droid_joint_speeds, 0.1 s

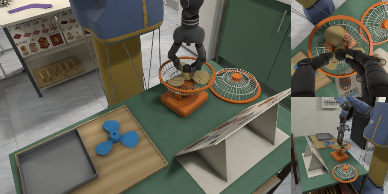R joints 118 20 -111 125 -66 15 143, 572 14 204, 0 1 -100, 63 78 1, 35, tips 0 -30 177, 15 28 178, -15 28 178. Torso joints 687. Camera 1140 -468 755, -64 32 -70, 50 87 -5

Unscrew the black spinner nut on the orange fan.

[0.00, 0.00, 0.00, 0.00, 0.01, 0.00, -0.02, 0.83, 0.000, 0.025, 0.000, 0.000, -0.025, 0.000, 0.000, -0.026, 0.000, 0.000]
